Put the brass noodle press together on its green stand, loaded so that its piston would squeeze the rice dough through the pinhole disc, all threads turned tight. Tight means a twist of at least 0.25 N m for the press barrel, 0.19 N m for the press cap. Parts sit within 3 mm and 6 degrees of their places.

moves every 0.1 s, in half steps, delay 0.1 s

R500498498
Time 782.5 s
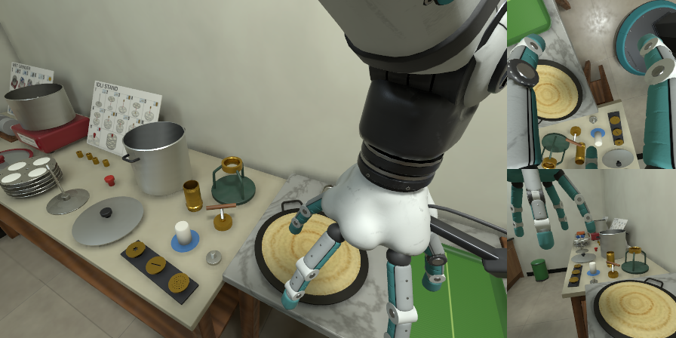C536 R533574296500600500402500520158t500410647i585472647m553573647r447573647l415472647e459467242

B504502500
B514505500
B527510500
B537514500
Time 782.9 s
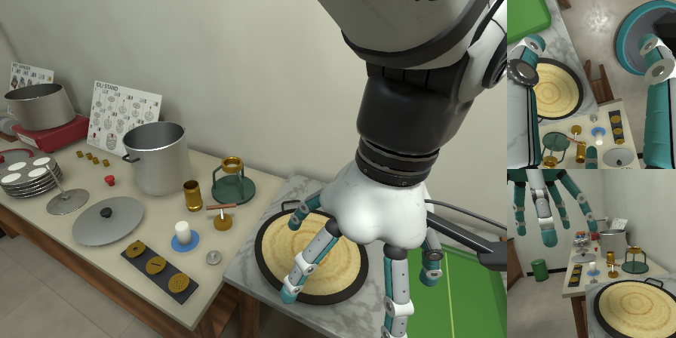C536 R533573301500600501402500520158t500410647i585472647m553573647r447573647l415472647e458467247

B543517499
B543517499
B537514500
B527510500
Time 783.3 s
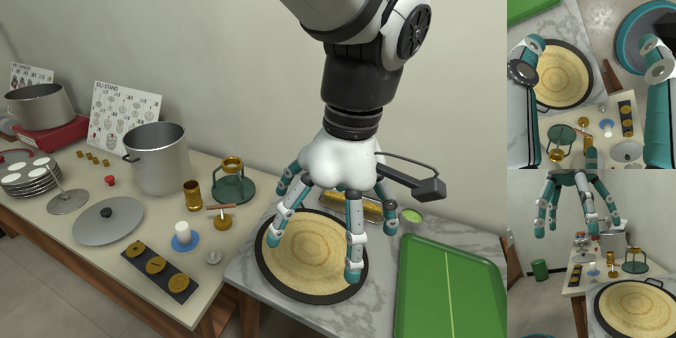C536 R529574321500600500402500520158t500410647i585472647m553573647r447573647l415472647e455467266

B514505500
hold
hold
hold
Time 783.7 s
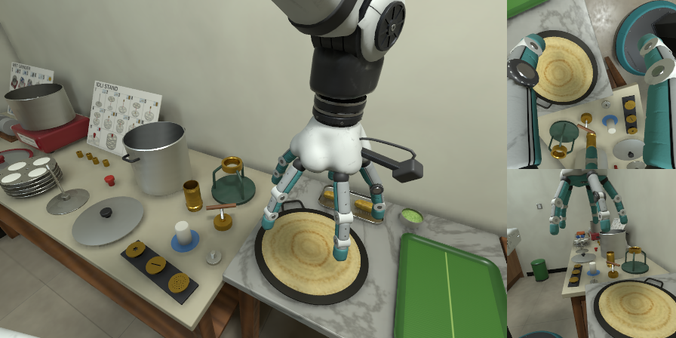C536 R529573323500600500402500520158t500410647i585472647m553573647r447573647l415472647e454467269

hold
hold
hold
hold
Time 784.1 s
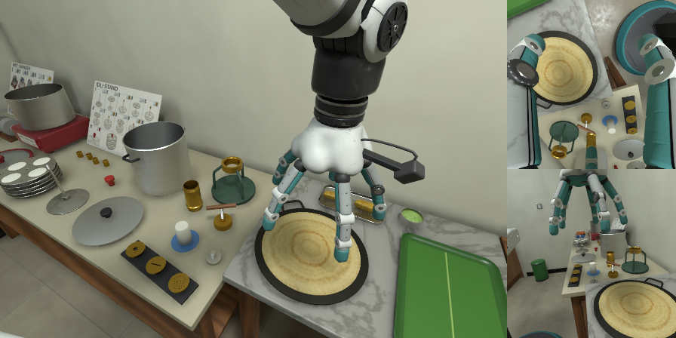C536 R529573324500600500402500520158t500410647i585472647m553573647r447573647l415472647e455467270

hold
R500492498e500494500
R500478498e500480500
R500460498e500464500
R500450498e498456498
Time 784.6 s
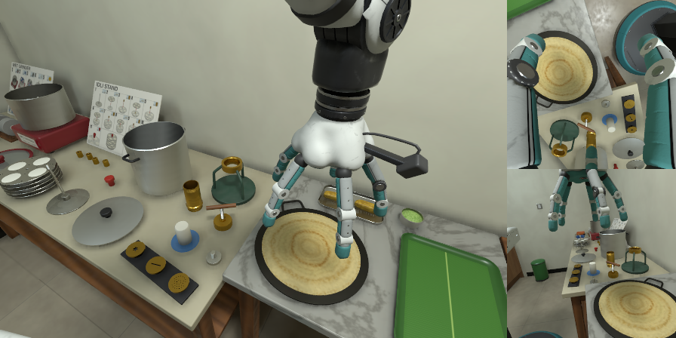C536 R529569324500600500402500520158t500410647i585472647m553573647r447573647l415472647e454463269

R500448498e498456498
R500452498e498458498
R500462500e502460502
R500478500e505468503
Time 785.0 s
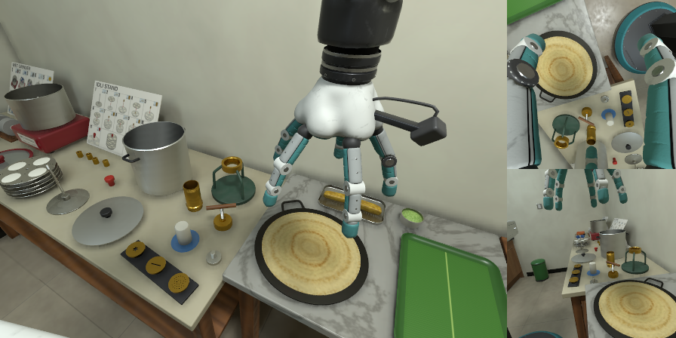C536 R529559324500600500402500520158t500410647i585472647m553573647r447573647l415472647e454454269

hold
hold
hold
hold
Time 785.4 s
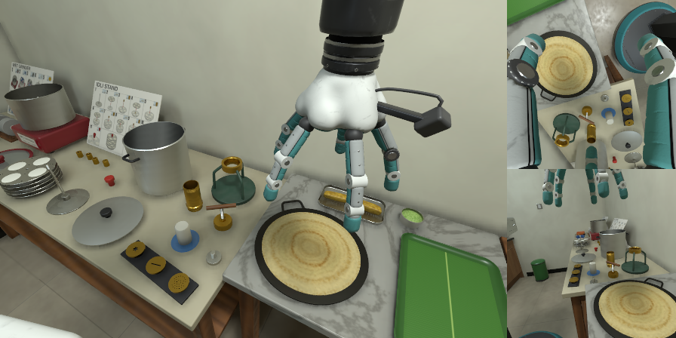C536 R529559324500600500402500520158t500410647i585472647m553573647r447573647l415472647e455452270

R493486497500498500500t500501500i499500500l501500500
R484476500500496500500t500504500i496501500m498497500r502497500l504501500
R454478506500492500500t500507500i493502500m496494500r504494500l507502500
R425490511500488500500t500510500i491503500m494492500r506492500l509503500
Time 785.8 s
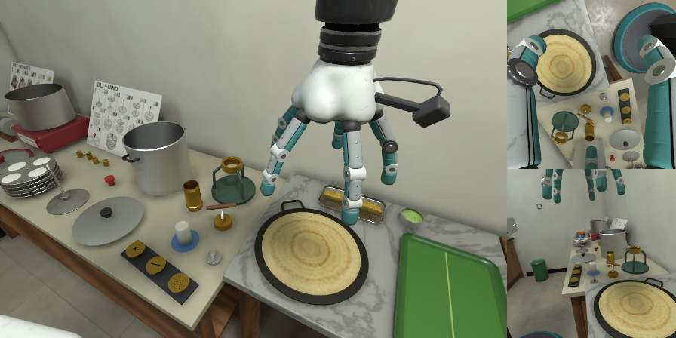C536 R525555325500600500401500517156t500414647i581473647m551570647r449570647l419473647e451451268

R407510515500486500500t500510500i490503500m494491500r506491500l510503500
R401528516500486500500t500509500i490504500m494491500r506491500l510504500
R401544516500488502500t500506500i490504500m494491500r506491500l510504500
R407552513500488502500t500505500i490504500m493491500r507491500l510504500
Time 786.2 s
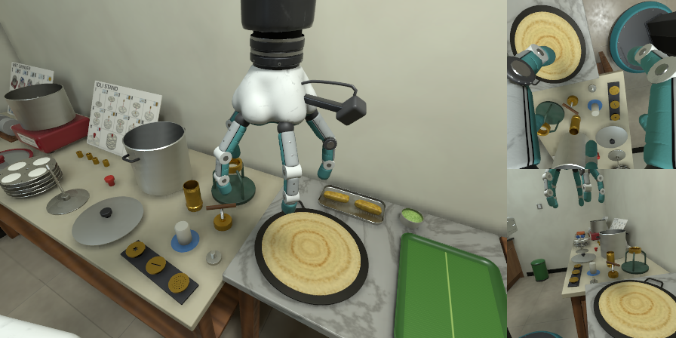C536 R504561328500600500400500507131t500426647i569478647m543559647r457559647l431478647e442449264

R410560512500486502500t500505500i490503500m493491500r507491500l510503500
R415566513502486500500t500506500i490503500m493491500r507491500l510503500
R419572512502488500500t500508500i489503500m494491500r507491500l511503500
R423576511500488502500t500508500i489503500m493491500r507491500l511503500
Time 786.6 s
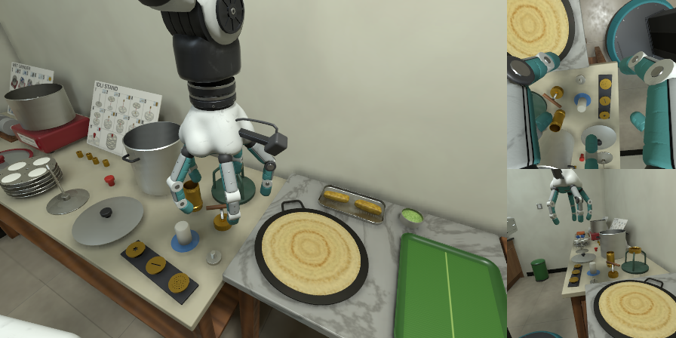C536 R488573331501600500400501498111t500432647i559481647m536549647r464549647l441481647e441449264

R427580512500486502500t500509500i491503500m497496500r503496500l509503500
R433584511500486502500t500509500i496502500m497496500r503496500l504501500
R436586508500486502500t500509500i497501500m498497500r502497500l503501500
R442590507502488502500t500504500
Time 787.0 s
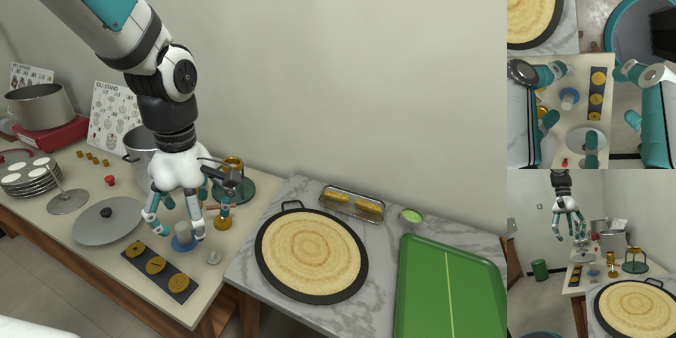C536 R470593334500600499401500487091t500444647i550484647m531542647r469542647l450484647e443451276

R448594507502488502500t500505500
R454598506502488500500t500503499i495502499m497496499r503496499l505502499
R462602506502486500500t500509498i487504497m492489497r508489497l513504497
R468604505502486502500t500501500i499500500m500499500r500499500l501500500
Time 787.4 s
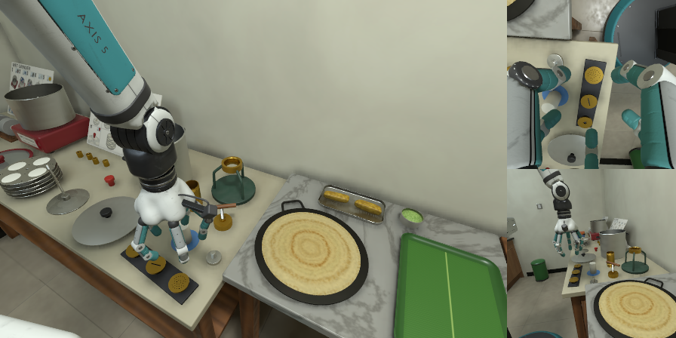C536 R460614335500600499403500478079t500450646i544486646m527538646r473538646l456486646e447459295

R474604504500486502500i504499501m502503501r497503501l496499501
R482600500500488500500t500497501i507498501m504506501l493498501
R489586498502488500500
R493570497502488500500
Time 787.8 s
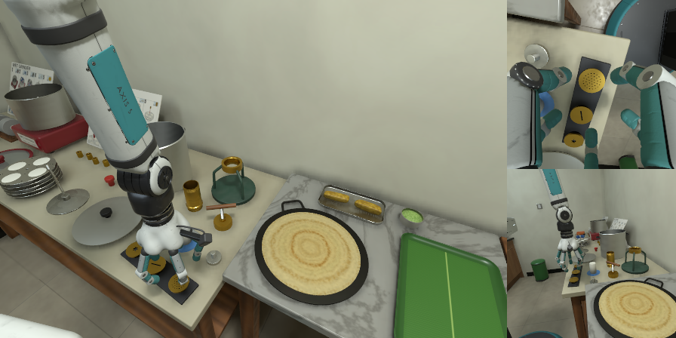C536 R456635336500600499405500468084t500450647i547485647m529540647r470540647l453485647e450473314

R498548498502492500500
R500528498
R502510498
R502502500
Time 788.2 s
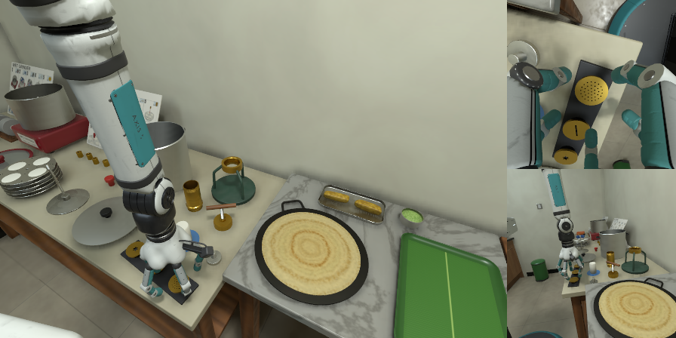C536 R455643336500600500406500465085t500450647i548485646m529541646r470540647l452484646e451480320

hold
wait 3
R501498496
R501496496
hold
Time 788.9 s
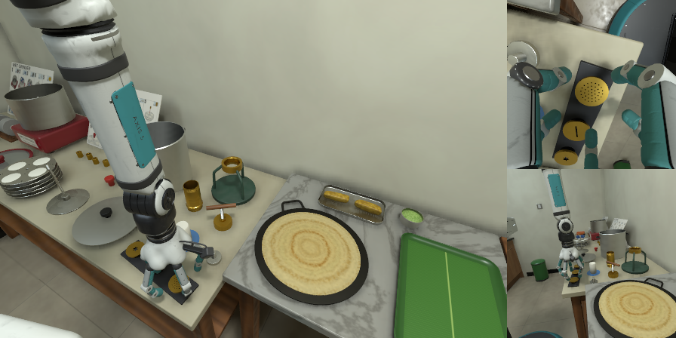C536 R456643336500600500406500465085t500450647i548485646m529541646r470540647l452484646e451480319

hold
hold
R502508498t500504500i497501500m498497500r503497500l503501500
R502518498t500507500i493502500m496494500r505494500l507502500
R502530498t500510500i490503500m494492500r507492500l510503500
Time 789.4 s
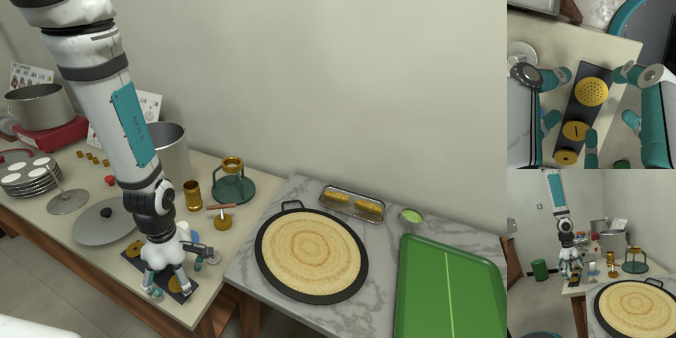C536 R456643336500600500406500465084t500450647i547485646m529540646r470540647l453485646e451480320

R501536496t500511500i489503500m493491500r507491500l511504500
R501532496t500511500i489504500m493491500r507490500l511504500
R502520498t500511500i489504500m493490500r507490500l511504500
Rt500502499i498501499m499498499r502497498l502501499
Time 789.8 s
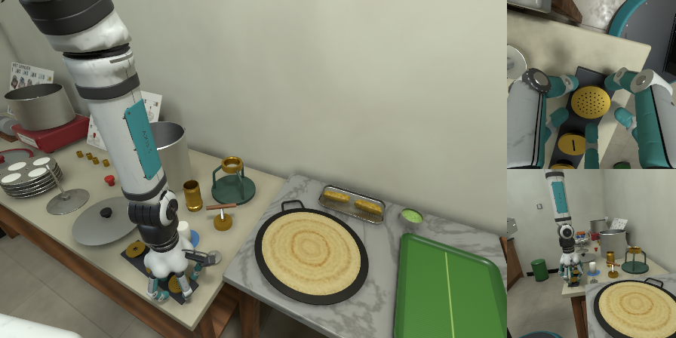C536 R456650336500600500406500465059t500463647i536488647m522531647r478530647l464488647e453486324

R500500498t500504498i495502498m497495498r504495497l505502498
Rr503496498
Rt500505499i495501499m497496499r503495499l505501499
hold
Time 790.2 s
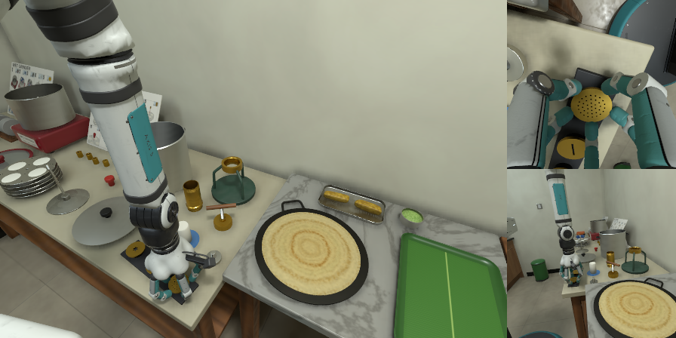C536 R456651336500600500406500465048t500468646i531490646m519526646r482525646l470490645e453487325

hold
hold
R502498498500498500500
R502494498500496500500
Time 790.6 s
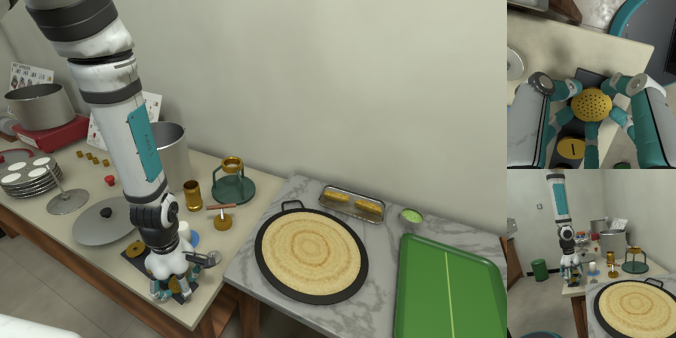C536 R456651336500600500406500465047t500468646i531490646m519526646r482525646l470490646e453487325

R502482498500494500500
R500468500500492500500
R504440509500490500500
R509416523500490502500
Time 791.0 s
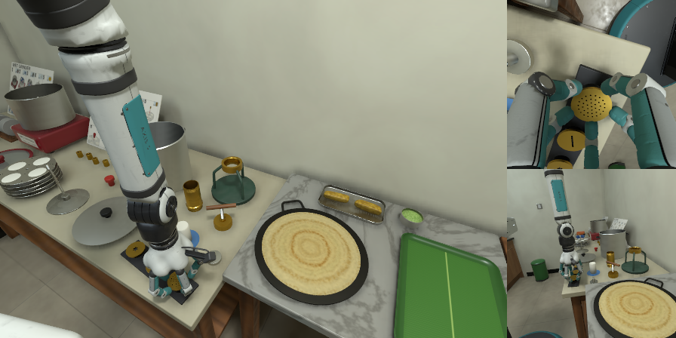C536 R456644337500600500409500459047t500468646i531490646m519526646r482525646l470490646e452481321

R514408544500490502500
R520412561500490500500
R523422577500490500500
R527430584500490500500
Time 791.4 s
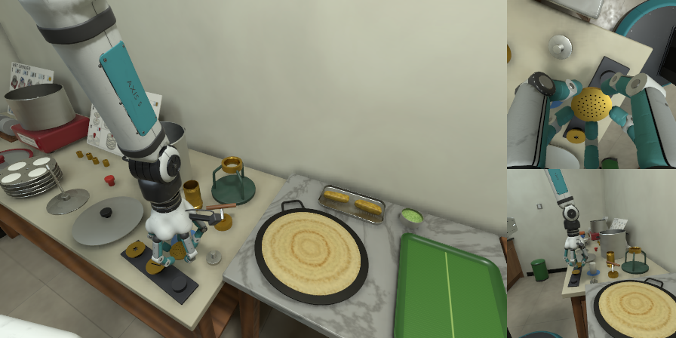C536 R460626349500600500412500453047t500468646i531490646m519526646r482525646l470490646e449470310

R528440590500492500500
R532448595500492500500
R532456597500490500500
R533462601500490500500
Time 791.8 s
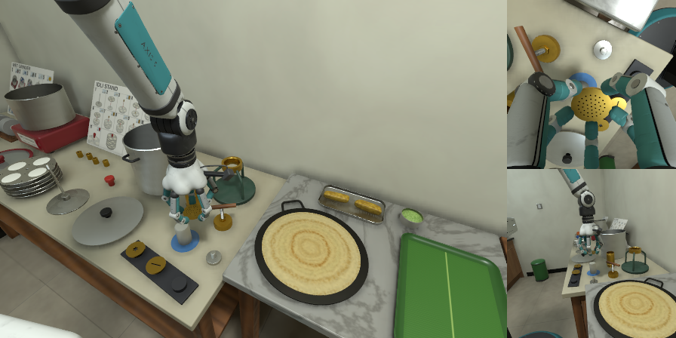C536 R466615369500600500415500447047t500468646i531490646m519526646r482525646l470490646e449470311

R531468602500490500500
R531472604500490500500
R533476603502490500500
R534482605502492500500
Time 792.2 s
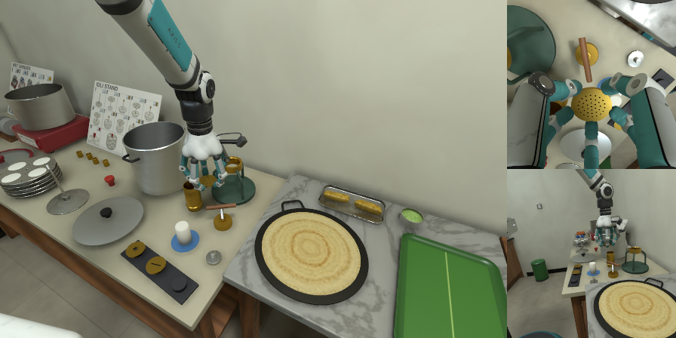C536 R472609392500600499420500440047t500468646i531490646m519526646r482525646l470490646e452479319

R534490605502492500500
R534496605502490500500i496502499r504496498l503502499
R532504597502490500500
R529512592502492500500
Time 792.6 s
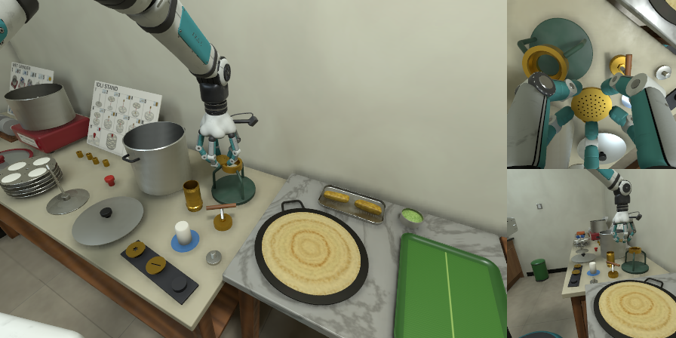C536 R479609414500600499424499435047t500468646i531490646m519526646r482525646l470491646e455495329

R523524577502492500500
R520532561502492500500
R513532538502494500500
R506526517502496500500
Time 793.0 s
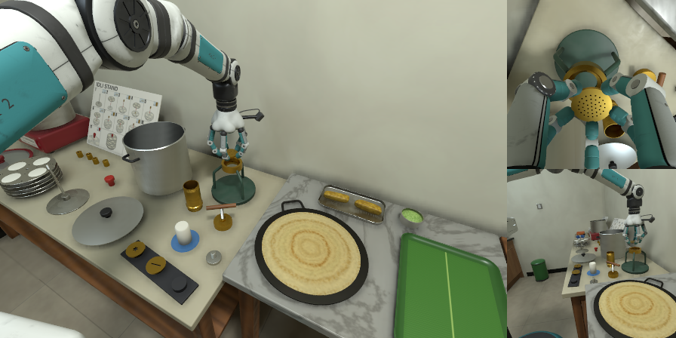C536 R483615428500600499428499431047t500468646i531490646m519526646r482526646l470491646e457515337

R503514503
hold
hold
hold
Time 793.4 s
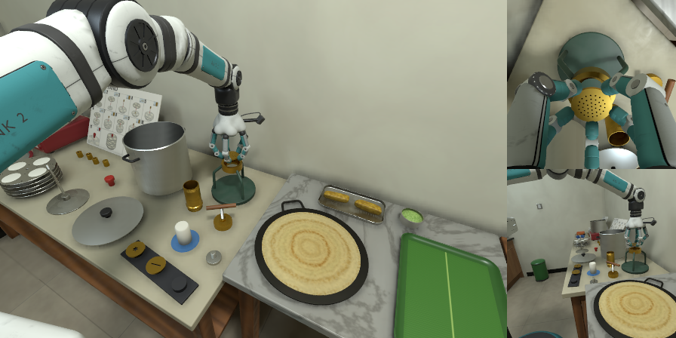C536 R484617429500600499428500430047t500468646i531490646m519526646r482526646l470491646e457517337

R500504498
R500510498i496502499r502495498l504500499
R499516496
R501518496
R501516496
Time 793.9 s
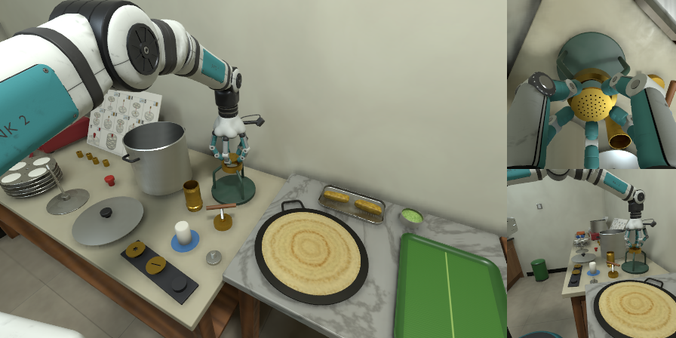C536 R483620429500600500428500431047t500468646i531491646m519526646r482525646l470490646e457519338

R502510498502500502500
hold
hold
hold
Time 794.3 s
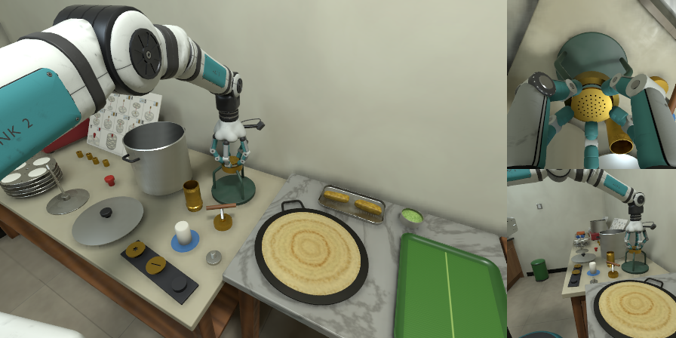C536 R484622429500600500428500431047t500468646i531491646m519526646r482525646l470490646e458520338

hold
R500500498500500500500t500502499i497501499m498498499r503497499l502501499
Rt500501500i499500500m499499500r501499500l501500500
Rt500499500i501500500m501500500r499500500l499500500
R502500498500502500500m501501500r499501500
Rt500499500l499500500
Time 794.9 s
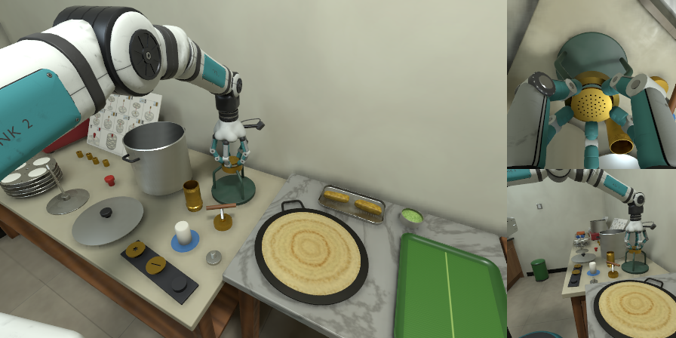C536 R483622429500600500428500431048t500467647i531491646m519526646r481525646l469490646e458520338

Rt500499500i502499500m501501500r499501500l499499500
Rt500497500i503499500m502502500r498502500l497499500
Rt500496500i504499500m501502500r498503500
Rm501502500r498503500l497499500
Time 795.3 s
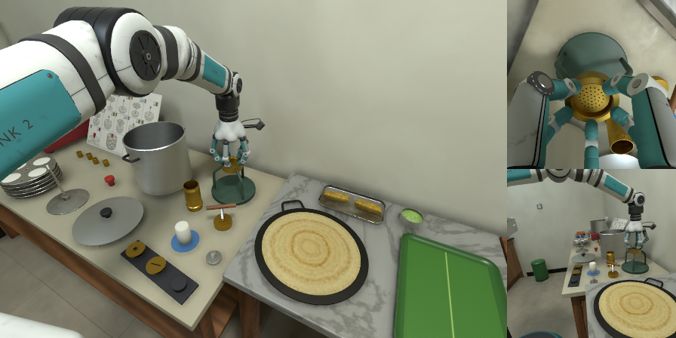C536 R484622429500600500427500431052t500465646i533490646m520527646r480527646l468490646e458520338

Rt500499500i503499500r498502500
R499496496t500499500i504498500m502503500r497503500l497499500
R499484496500498500500t500496500i508497500m505507500r495507500l492497500
R492470494500494500500t500492500i509496500m506508500r494508500l490497500
